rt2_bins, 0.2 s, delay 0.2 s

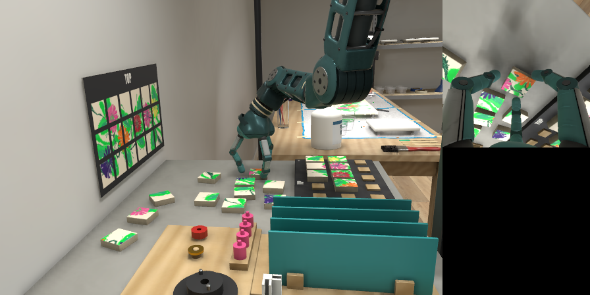R 313 -323 25, 0 0 -100, -100 -1 0, 64, tips 0 -41 153, 35 20 153, -35 20 153. Base. Camera 208 659 366, 19 -94 -27, -98 -19 -5

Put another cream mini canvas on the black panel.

0 128 128 127 128 128 128 143 128 128 128 128 128 128 128 128 128 128 128 128
